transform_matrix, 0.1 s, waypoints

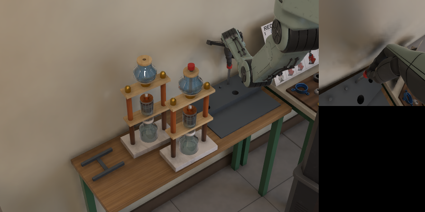R 600 -450 168, 2 -3 -100, 38 -93 3, 0, tips 21 49 148, 27 61 150, 8 53 88, -13 49 79. Base. Camera -410 994 1509, 53 -51 -68, -71 -71 -2
matrix: 0.926 0.378 0.024 0.600 0.378 -0.925 -0.025 -0.450 0.013 0.032 -0.999 0.168; gripper: 0.000; thumb: 0.021 0.049 0.148; index: 0.027 0.061 0.150; middle: 0.008 0.053 0.088; ring: -0.013 0.049 0.079
base: 0.000 0.000 0.000

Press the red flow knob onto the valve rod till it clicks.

matrix: 0.923 0.386 0.008 0.592 0.386 -0.923 -0.002 -0.443 0.007 0.004 -1.000 0.140; thumb: 0.026 0.091 0.123; index: 0.032 0.016 0.121; middle: 0.008 0.052 0.081; ring: -0.013 0.049 0.074
